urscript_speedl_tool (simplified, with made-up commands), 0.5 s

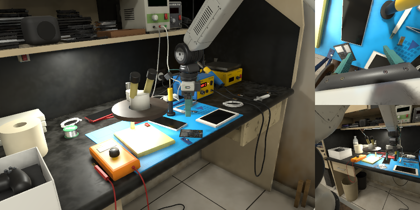R 109 352 878, 1 100 0, 20 0 98, 90. Camera 420, -2 35 94, 100 5 0

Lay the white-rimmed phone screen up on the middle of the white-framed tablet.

speedl(in_tool([0.082, -0.025, 0.009, 0.01, 0.00, 0.70]), a=5)
rq_move(47)
